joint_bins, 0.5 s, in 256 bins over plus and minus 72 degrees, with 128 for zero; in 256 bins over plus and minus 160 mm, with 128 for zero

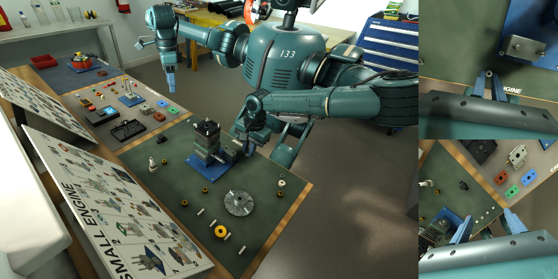R joints 114 58 -91 117 -69 101 -86, 372 -232 186, 0 1 -100, -54 -84 -1, 68. L joints 110 28 -117 129 -87 66 95, 307 86 12, 0 0 -100, -2 -100 0, 15. Torso joints 263. Base. Camera 791 319 528, -56 -49 -67, -67 74 2

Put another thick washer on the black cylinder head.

128 128 128 128 128 128 128 158 135 130 136 127 141 135 116 21 128 128 128 128
